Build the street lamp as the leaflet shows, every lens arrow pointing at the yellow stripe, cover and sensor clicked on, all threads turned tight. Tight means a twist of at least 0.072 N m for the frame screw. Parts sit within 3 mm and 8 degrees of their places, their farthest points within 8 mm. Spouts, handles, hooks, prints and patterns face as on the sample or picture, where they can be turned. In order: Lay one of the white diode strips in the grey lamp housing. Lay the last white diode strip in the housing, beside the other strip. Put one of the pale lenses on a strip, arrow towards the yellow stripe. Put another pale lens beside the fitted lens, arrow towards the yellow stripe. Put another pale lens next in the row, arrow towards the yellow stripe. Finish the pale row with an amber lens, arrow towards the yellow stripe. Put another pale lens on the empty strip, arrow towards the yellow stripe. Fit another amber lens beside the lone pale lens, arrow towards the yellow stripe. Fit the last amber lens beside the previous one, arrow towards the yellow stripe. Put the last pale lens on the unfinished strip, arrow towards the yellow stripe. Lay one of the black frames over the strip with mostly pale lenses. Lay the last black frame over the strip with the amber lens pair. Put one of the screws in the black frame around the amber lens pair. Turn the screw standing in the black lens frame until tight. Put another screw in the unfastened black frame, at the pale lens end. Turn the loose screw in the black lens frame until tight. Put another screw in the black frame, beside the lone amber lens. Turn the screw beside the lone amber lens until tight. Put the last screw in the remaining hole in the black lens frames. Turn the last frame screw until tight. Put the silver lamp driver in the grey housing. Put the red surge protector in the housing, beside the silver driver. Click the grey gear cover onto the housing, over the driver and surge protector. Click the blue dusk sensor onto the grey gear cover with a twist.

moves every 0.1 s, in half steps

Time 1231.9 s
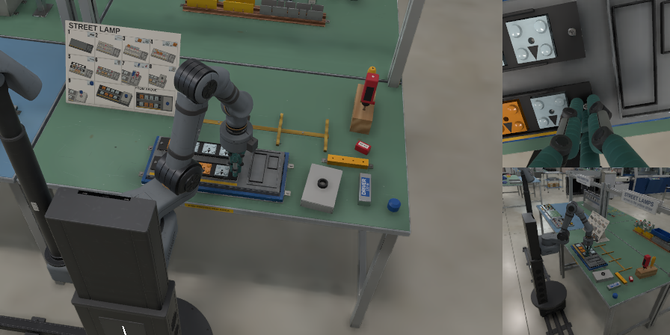C549 R495844543501600501595499531007e469726514

R498500501497616499500
R498500501500608500510
R498500501500568500505
hold
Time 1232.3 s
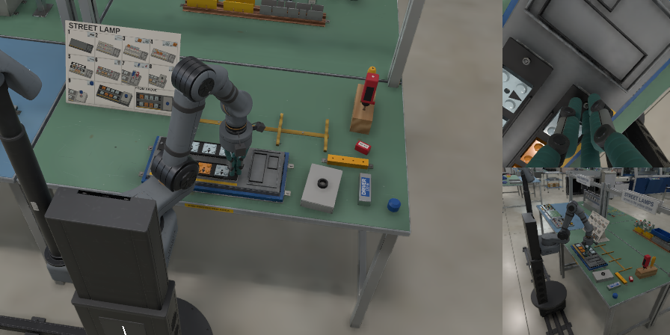C549 R495844543501600500595499470013e468725515

hold
R502500499500492500500
R502500499500452500500
R500500500500408500500
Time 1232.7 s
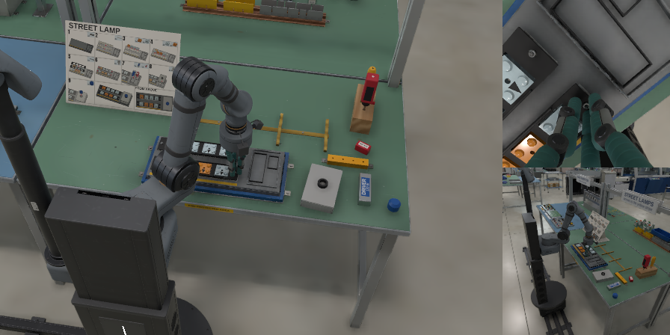C549 R495845543501600500600499494013e468725515

R500500500500388500500
R500500500500384500500
R500500500498384501500
R502500499499384503500
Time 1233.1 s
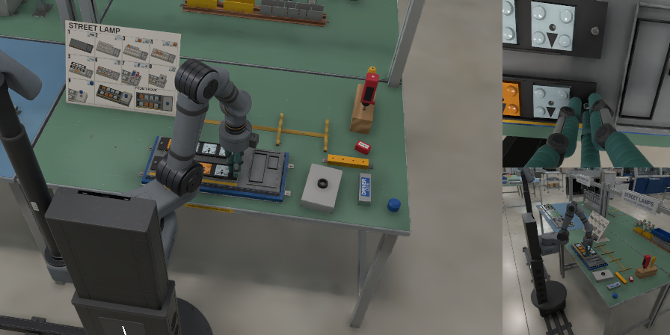C549 R495844543501600500569499572013e470725514

R503500501501386502500
R500500500501386502500e516502483
R499500498499384503500
R499500498499384503500
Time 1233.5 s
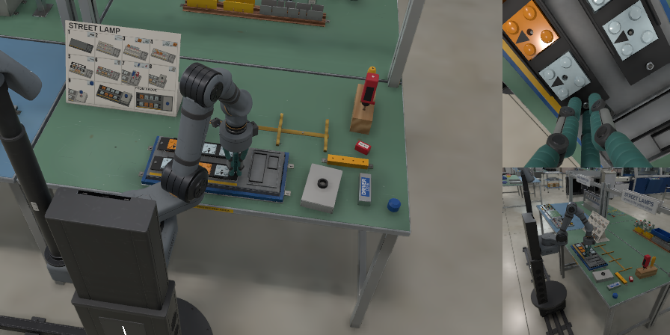C549 R495844543501600500489501599013e473726511

R501500502501384502500
R501500502501386502500
R500500500500386500500
R500500500500384500500
